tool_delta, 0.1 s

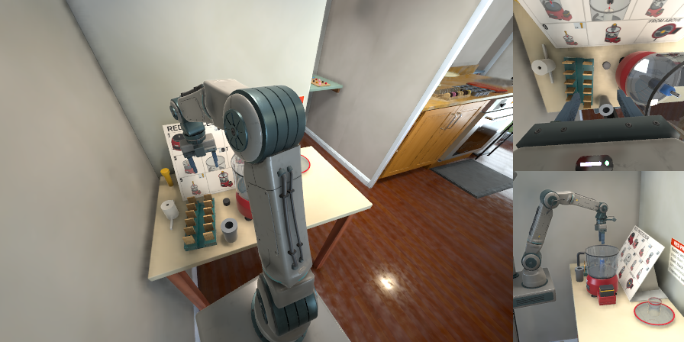R -193 417 502, 6 100 1, 93 -6 35, 69. Base. Camera 685, 0 66 75, 100 0 0

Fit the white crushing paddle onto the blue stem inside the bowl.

R510449526502501489500 B500500500
